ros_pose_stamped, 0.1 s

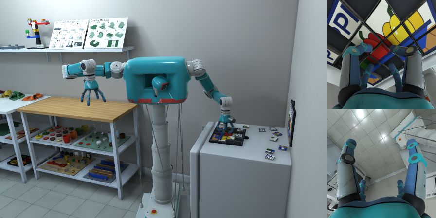R 335 -349 334, 0 0 -100, 0 100 0, 126, tips 0 -73 123, 72 0 123, 0 72 123, -72 0 123. L 81 472 34, 1 0 -100, 97 -24 1, 57, tips 0 34 123, 35 0 123, 0 -37 123, -34 0 123. Base. Camera 1764 307 756, -94 -15 -31, -14 99 -4
right_pose: {position: {x: 0.3347, y: -0.3494, z: 0.3338}, orientation: {x: 0.000, y: -1.000, z: 0.000, w: 0.001}}
right_gripper: {position: 0.1261}
right_thumb: {thumb_x: 0.0000, thumb_y: -0.0726, thumb_z: 0.1232}
right_index: {index_x: 0.0724, index_y: 0.0000, index_z: 0.1233}
right_middle: {middle_x: 0.0000, middle_y: 0.0724, middle_z: 0.1233}
right_ring: {ring_x: -0.0724, ring_y: 0.0000, ring_z: 0.1233}
left_pose: {position: {x: 0.0813, y: 0.4717, z: 0.0339}, orientation: {x: 0.786, y: 0.618, z: 0.004, w: 0.003}}
left_gripper: {position: 0.0569}
left_thumb: {thumb_x: 0.0000, thumb_y: 0.0336, thumb_z: 0.1226}
left_index: {index_x: 0.0349, index_y: 0.0000, index_z: 0.1232}
left_middle: {middle_x: 0.0000, middle_y: -0.0368, middle_z: 0.1231}
left_ring: {ring_x: -0.0338, ring_y: 0.0000, ring_z: 0.1230}
base: {forward: 0.0000, left: 0.0000, turn_left: 0.000}

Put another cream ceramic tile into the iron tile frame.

right_pose: {position: {x: 0.3348, y: -0.3494, z: 0.3339}, orientation: {x: 0.000, y: -1.000, z: 0.000, w: 0.000}}
right_index: {index_x: 0.0723, index_y: 0.0000, index_z: 0.1233}
right_ring: {ring_x: -0.0723, ring_y: 0.0000, ring_z: 0.1233}
left_pose: {position: {x: 0.0636, y: 0.4907, z: 0.0383}, orientation: {x: 0.782, y: 0.623, z: 0.004, w: 0.003}}
left_gripper: {position: 0.0558}
left_thumb: {thumb_x: 0.0000, thumb_y: 0.0342, thumb_z: 0.1226}
left_index: {index_x: 0.0352, index_y: 0.0000, index_z: 0.1230}
left_middle: {middle_x: 0.0000, middle_y: -0.0353, middle_z: 0.1228}
left_ring: {ring_x: -0.0342, ring_y: 0.0000, ring_z: 0.1229}
